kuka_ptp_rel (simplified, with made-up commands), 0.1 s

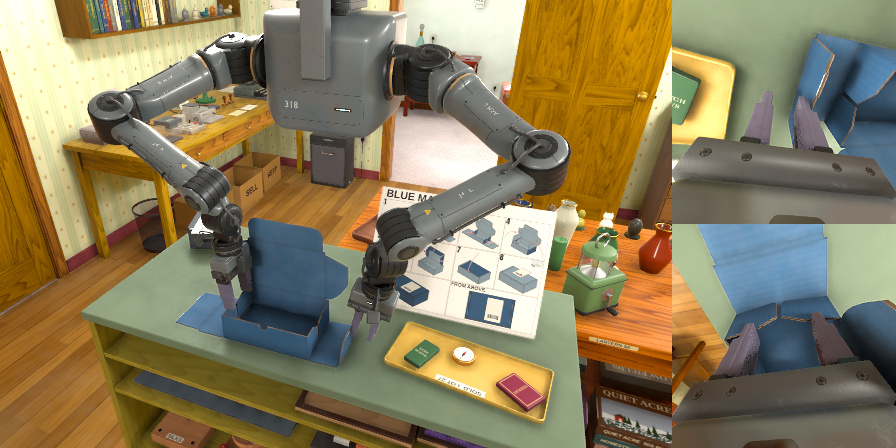R joints 75 30 -110 108 -63 -19 75, 362 -101 73, -1 8 -100, -100 0 1, 64. L joints 64 53 -98 109 -59 -13 -39, 359 214 61, -6 -21 -98, 3 -98 20, 27. Torso joints 754. Base. Camera 1139 438 763, -82 -31 -47, -35 94 1

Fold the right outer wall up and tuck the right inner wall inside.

R: GRIP(63.7)
L: GRIP(37.0)
